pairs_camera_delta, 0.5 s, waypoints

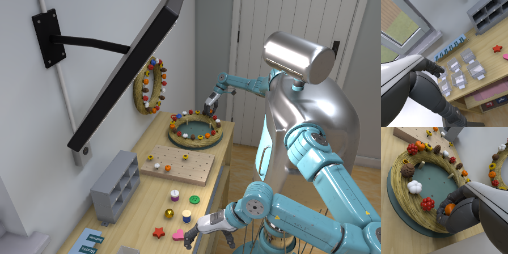R 122 -73 1883, 1 83 56, -83 31 -45, 0, tips 18 44 120, 23 55 123, 5 48 120. L 56 320 874, 1 83 56, 100 3 -6, 96, tips 15 12 123, 21 -106 124, 4 -106 125. Base. Camera 1026, -1 -83 -56

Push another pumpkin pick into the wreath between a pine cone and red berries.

R: position x=-3 y=-8 z=-9 rotation rx=+0.1 ry=+0.0 rz=+0.1 grip=+30 thumb thumb_x=-3 thumb_y=-19 thumb_z=+4 index index_x=+1 index_y=+13 index_z=+2 middle middle_x=+1 middle_y=+25 middle_z=+5 | L: position x=+0 y=+0 z=+0 | base forward=+0 left=+0 turn_left=+0.0
